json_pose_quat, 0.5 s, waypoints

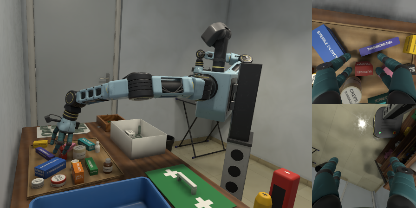R 263 -394 328, 0 0 -100, 0 100 0, 112, tips 19 -66 131, 19 66 131, -19 66 131, -19 -66 131. L 568 545 65, 22 24 -95, 89 -45 10, 58, tips 19 37 131, 19 -37 131, -19 -37 131, -19 36 131. Base. Camera -146 1064 439, 44 -88 -19, -88 -47 8
{"right": {"position": [0.263, -0.394, 0.328], "rotation": [0.001, 0.000, -1.000, 0.000], "gripper": 0.112, "thumb": [0.019, -0.066, 0.131], "index": [0.019, 0.066, 0.131], "middle": [-0.019, 0.066, 0.131], "ring": [-0.019, -0.066, 0.131]}, "left": {"position": [0.568, 0.545, 0.065], "rotation": [0.041, -0.835, -0.525, -0.158], "gripper": 0.058, "thumb": [0.019, 0.037, 0.131], "index": [0.019, -0.037, 0.131], "middle": [-0.019, -0.037, 0.131], "ring": [-0.019, 0.036, 0.131]}, "base": [0.000, 0.000, 0.000]}

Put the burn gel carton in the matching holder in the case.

{"left": {"position": [0.567, 0.546, 0.063], "rotation": [0.041, -0.835, -0.525, -0.159], "gripper": 0.023, "thumb": [0.019, 0.019, 0.128], "index": [0.019, -0.013, 0.127], "middle": [-0.019, -0.013, 0.127], "ring": [-0.019, 0.013, 0.127]}}
